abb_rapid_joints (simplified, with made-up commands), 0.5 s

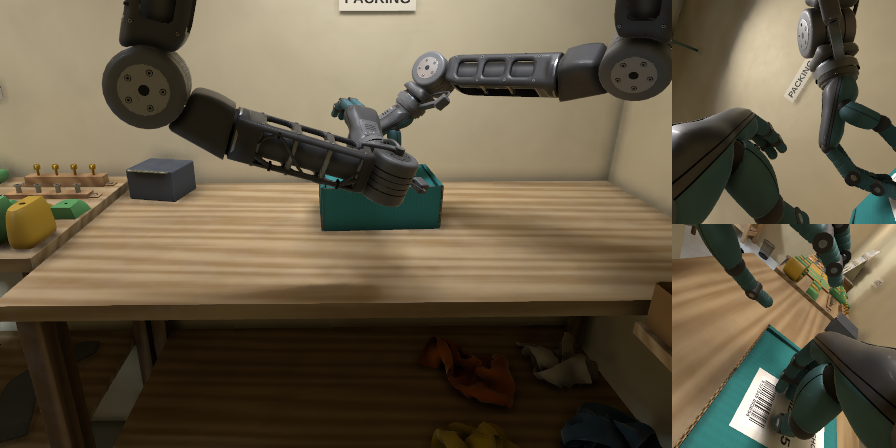R joints 19 23 -55 94 55 -58 -51, 376 22 106, 5 3 -100, -6 100 3, 23, tips 8 27 124, 21 65 125, 4 64 125, -13 65 121. L joints -2 24 -80 95 -98 -100 91, 303 88 191, 82 41 -40, -47 8 -88, 72, tips 15 -3 124, 21 -90 126, 4 -91 126, -12 -91 122. Torso joints 558. Base. Camera -640 119 397, 93 -1 -37, -1 -100 0
T_ROB_R: MoveAbsJ [18.9,23.0,-55.1,94.1,55.5,-57.6,-51.4], v10, fine, tool0;
T_ROB_R: g_MoveTo 22.5;
T_ROB_R: Set_thumb [8.4,26.9,124.3];
T_ROB_R: Set_index [20.7,64.5,125.3];
T_ROB_R: Set_middle [4.3,64.4,125.4];
T_ROB_R: Set_ring [-12.5,65.0,121.3];
T_ROB_L: MoveAbsJ [-2.5,23.6,-79.8,95.3,-97.7,-99.6,91.5], v10, fine, tool0;
T_ROB_L: g_MoveTo 72.4;
T_ROB_L: Set_thumb [14.9,-3.1,124.2];
T_ROB_L: Set_index [20.9,-90.4,125.5];
T_ROB_L: Set_middle [4.3,-90.6,125.7];
T_ROB_L: Set_ring [-12.4,-91.0,121.7];
Set_torso [557.7];
Set_base [0.0,0.0,0.0];

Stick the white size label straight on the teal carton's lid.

T_ROB_R: MoveAbsJ [18.8,23.0,-55.3,93.5,56.0,-57.2,-51.8], v20, fine, tool0;
T_ROB_R: g_MoveTo 22.7;
T_ROB_R: Set_thumb [18.0,26.9,125.3];
T_ROB_R: Set_index [20.7,64.2,125.5];
T_ROB_L: MoveAbsJ [-3.8,32.5,-78.7,104.5,-97.6,-99.5,91.2], v150, fine, tool0;
T_ROB_L: Set_thumb [15.0,-3.1,124.2];
T_ROB_L: Set_index [20.8,-90.4,125.5];
T_ROB_L: Set_middle [4.4,-90.1,125.7];
T_ROB_L: Set_ring [-12.3,-90.8,121.5];
Set_base [0.0,-0.1,0.0];
